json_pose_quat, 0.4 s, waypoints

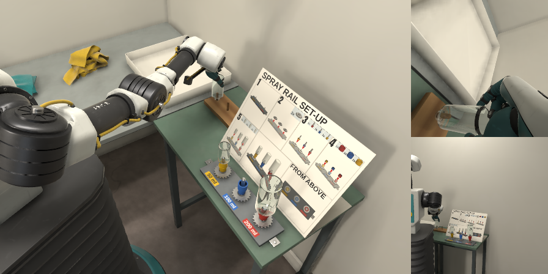R 736 -40 897, 43 -22 -88, 45 89 0, 27, tips 15 17 125, 15 73 126, 6 43 74, -10 40 66, -21 39 60. Base. Camera -96 -582 1631, 56 40 -72, 58 -81 0
{"arm": {"position": [0.736, -0.040, 0.897], "rotation": [0.243, 0.225, 0.942, -0.059], "gripper": 0.027, "thumb": [0.015, 0.017, 0.125], "index": [0.015, 0.073, 0.126], "middle": [0.006, 0.043, 0.074], "ring": [-0.010, 0.040, 0.066], "little": [-0.021, 0.039, 0.060]}, "base": [0.000, 0.000, 0.000]}

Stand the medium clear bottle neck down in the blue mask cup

{"arm": {"position": [0.736, -0.040, 0.907], "gripper": 0.010, "thumb": [0.016, 0.032, 0.122], "index": [0.017, 0.057, 0.122], "middle": [0.007, 0.043, 0.071], "ring": [-0.010, 0.040, 0.063], "little": [-0.020, 0.039, 0.057]}}
